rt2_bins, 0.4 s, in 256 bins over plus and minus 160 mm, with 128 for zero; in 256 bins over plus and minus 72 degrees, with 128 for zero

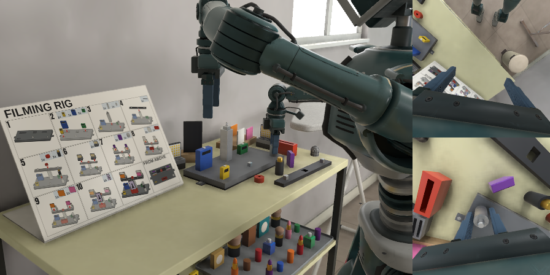R 254 -574 49, 1 1 -100, -16 99 0, 36. L 416 -12 323, 0 0 -100, 0 100 0, 110. Base. Camera 296 927 534, 13 -95 -29, -99 -14 1

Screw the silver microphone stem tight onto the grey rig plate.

0 128 127 128 127 127 197 172 128 128 128 128 128 128 0 128 128 128
